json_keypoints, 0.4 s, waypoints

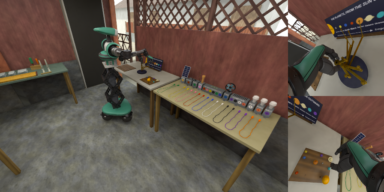R 500 -316 1071, 0 0 -100, 100 2 0, 20, tips 15 22 125, 15 72 125, 6 43 74, -10 40 66, -21 39 60. L 526 60 969, 6 3 -100, -55 -83 -6, 15, tips 14 -31 124, 23 -61 124, 6 -61 125, -10 -43 56, -22 -42 51. Base. Camera -320 -1976 1659, 34 78 -53, 92 -40 -1
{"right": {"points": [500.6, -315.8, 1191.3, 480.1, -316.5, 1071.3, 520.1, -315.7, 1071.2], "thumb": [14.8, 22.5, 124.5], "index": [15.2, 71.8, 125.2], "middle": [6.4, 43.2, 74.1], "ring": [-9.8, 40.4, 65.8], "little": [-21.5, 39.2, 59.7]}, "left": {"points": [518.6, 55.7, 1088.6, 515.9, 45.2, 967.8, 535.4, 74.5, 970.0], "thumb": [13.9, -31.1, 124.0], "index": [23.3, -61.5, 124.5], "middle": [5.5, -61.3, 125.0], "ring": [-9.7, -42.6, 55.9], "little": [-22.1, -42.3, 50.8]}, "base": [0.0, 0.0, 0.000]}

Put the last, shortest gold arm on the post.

{"right": {"points": [500.6, -315.6, 1191.9, 480.1, -316.4, 1072.0, 520.3, -315.5, 1071.9], "thumb": [15.0, 23.0, 124.5], "index": [15.1, 72.2, 125.5], "middle": [6.3, 43.3, 74.6], "ring": [-9.9, 40.6, 65.5], "little": [-21.0, 39.2, 59.2]}, "left": {"points": [518.7, 55.7, 1078.6, 519.9, 51.3, 958.3, 531.4, 68.5, 959.5], "thumb": [15.1, -47.2, 119.0], "index": [22.3, -54.1, 122.3], "middle": [6.0, -53.2, 120.9], "ring": [-9.8, -42.8, 55.8], "little": [-21.7, -41.9, 51.1]}, "base": [0.0, 0.1, 0.000]}
